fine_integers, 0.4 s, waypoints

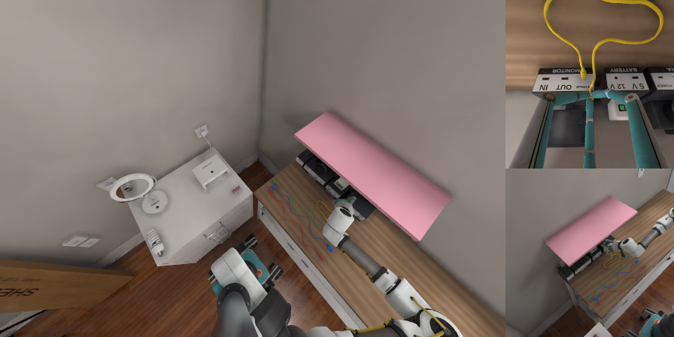R 700 -88 843, 72 -1 -70, 37 85 38, 5, tips 0 -5 198, 8 7 198, -10 6 200. Base. Camera 129 42 1759, 30 36 -88, 76 -65 -1
70048,-8752,84309,6479,22640,2665,543,0,-526,19842,796,663,19802,-1026,568,19970,0,0,0

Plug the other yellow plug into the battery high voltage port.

70064,-8779,84077,6480,22642,2667,0,0,74,19643,397,68,19501,-560,287,19898,7,-5,-1
